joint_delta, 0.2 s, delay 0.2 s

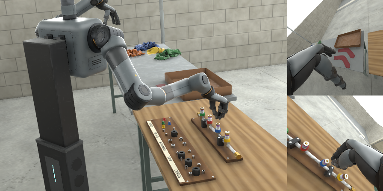R joints -22 41 7 106 18 -56 42, 421 -547 141, -1 -1 -100, 82 -57 -1, 0, tips 16 41 123, 24 52 125, 6 50 124, -13 41 61. L joints 48 66 -19 123 63 -98 51, 561 230 530, 0 0 -100, -100 0 0, 96, tips 17 13 122, 29 -106 123, 6 -107 125, -18 -107 121. Torso joints 875. Base. Camera -1036 -1279 841, 73 59 -34, 61 -79 -7

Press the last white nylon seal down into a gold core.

R446492568472521531501500t501503499i500499499m500499500r500500499 L501499499498499501499500 B500500500
